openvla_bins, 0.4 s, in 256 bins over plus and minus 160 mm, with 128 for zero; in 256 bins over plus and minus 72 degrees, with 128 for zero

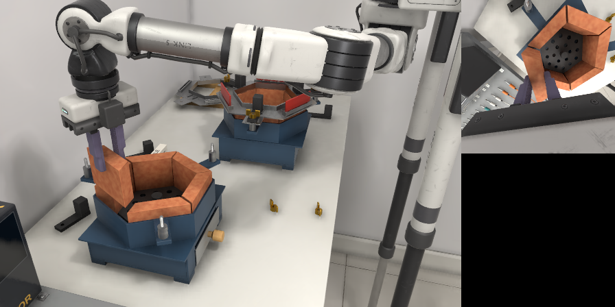R -203 10 719, 1 86 50, 73 -35 59, 26. Base. Camera 1369, 0 -87 -50

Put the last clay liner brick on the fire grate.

128 135 132 128 128 128 1 128 128 128
